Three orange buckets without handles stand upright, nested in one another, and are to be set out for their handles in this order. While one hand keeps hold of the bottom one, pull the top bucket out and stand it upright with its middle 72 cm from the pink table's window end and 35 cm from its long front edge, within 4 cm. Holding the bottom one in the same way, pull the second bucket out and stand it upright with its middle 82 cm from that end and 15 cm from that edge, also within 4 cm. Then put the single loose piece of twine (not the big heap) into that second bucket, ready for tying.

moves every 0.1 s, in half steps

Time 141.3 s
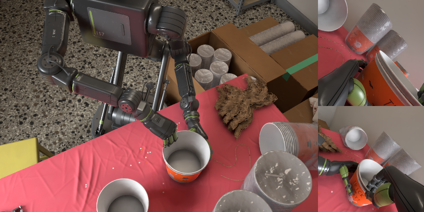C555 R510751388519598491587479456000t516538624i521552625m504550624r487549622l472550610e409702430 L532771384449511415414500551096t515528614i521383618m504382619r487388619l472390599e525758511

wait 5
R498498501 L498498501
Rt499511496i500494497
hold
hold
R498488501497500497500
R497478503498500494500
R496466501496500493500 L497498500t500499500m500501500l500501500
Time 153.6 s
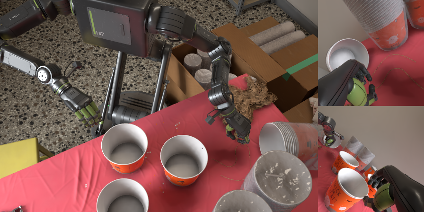C555 R442735399537585462566447447030t515524624i521569625m504569625r488570621l472571610e341703466 L580774398510599490419514557002t518466606i518442608m506457574r490460566l479461560e567742493

Lt501497497i501505497m500500498r500500498l500500498
R498498501 Lt500501500i500501500m500499500r500501500l500500499
L497498503500500500500t500497499i500502499m500500499r500500499l500500499
Lt499500502i499497502m500500501r500500501l500500501
L500502500501500502500t500499501m500500501
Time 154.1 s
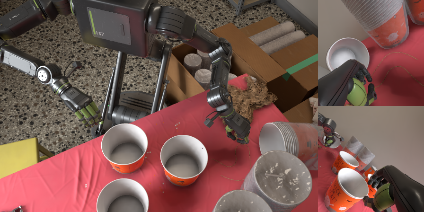C555 R442735399538585462566447447030t515524624i521569625m504569625r488570621l472571610e341703466 L581775399511599492418514556000t517464606i519443607m506457573r490460566l479461559e568742492

L506514498503500503500
L512528495505500506500i500499500
L513538494508498509500
L513540494506498511500
L507532496504500507500
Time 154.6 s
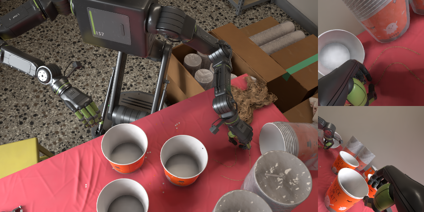C555 R442735399538585462566447447030t515524624i521569625m504569625r488570621l472571610e341703466 L584785397504600497417505556000t518464606i518442608m507456574r490460566l479461560e567743489

L503516500
L498508501
L498508501
hold
hold
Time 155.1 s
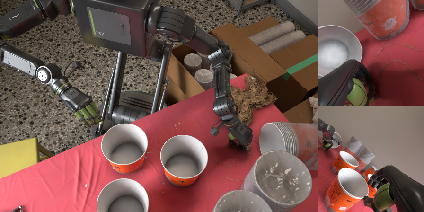C555 R442735399538585462566447447030t515524624i521569625m504569625r488570621l472571610e341703466 L584787397503600498417504556000t518464606i518442608m507456574r490460566l479461560e567744489

hold
hold
L498498501
L498500501
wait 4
L498498501
L498500501
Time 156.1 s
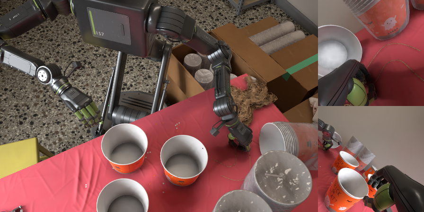C555 R442735399538585462566447447030t515524624i521569625m504569625r488570621l472571610e341703466 L584788397504600497417504556000t518464606i518442608m507456574r490460566l479461560e566744489

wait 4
L498500501
hold
hold
Lt500496500i501505500
L498502501
hold
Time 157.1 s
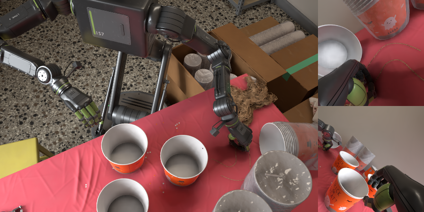C555 R442735399538585462566447447030t515524624i521569625m504569625r488570621l472571610e341703466 L584788397504600497417505556000t518461606i519446607m507456574r490460566l479461560e566744490

Lt500497500i500504500
Li500504500
Lt500497500i500504500
Lt500496500i501504499
L498504501i501504499
L498504501t500500499i500501500
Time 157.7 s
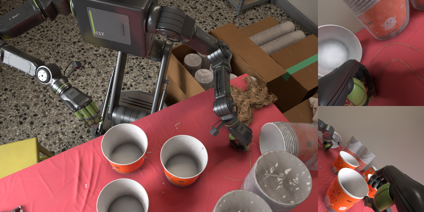C555 R442735399538584462566447447030t515524624i521569625m504569625r488570621l472571610e341703466 L584788397504600497417505556000t518459607i520449608m506456574r490460566l479461560e566744490

L498502501t500497498i500503498m500500499r500500499l500500499
Lt501495497i501505497m500500497r500500497l500500497
L498502501t501494497i501506497l501500497
Lm500500497r500500497
Lm500500497r500500497l501499498
Lm500500497l501500498
